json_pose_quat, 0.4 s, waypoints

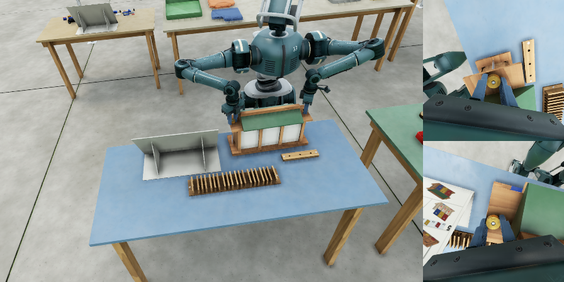R 321 -304 194, 0 0 -100, -47 88 0, 27. L 308 101 197, 0 0 -100, 89 -46 1, 27. Base. Camera 1494 -514 1203, -72 5 -69, 13 99 -5
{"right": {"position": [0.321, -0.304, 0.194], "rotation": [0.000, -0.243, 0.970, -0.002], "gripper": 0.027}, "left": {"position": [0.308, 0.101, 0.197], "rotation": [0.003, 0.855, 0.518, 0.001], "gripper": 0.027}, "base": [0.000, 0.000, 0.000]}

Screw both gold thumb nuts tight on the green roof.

{"right": {"position": [0.320, -0.304, 0.194], "rotation": [0.001, 0.011, 1.000, -0.006], "gripper": 0.000}, "left": {"position": [0.309, 0.101, 0.197], "rotation": [0.003, 0.959, 0.284, 0.000], "gripper": 0.000}}
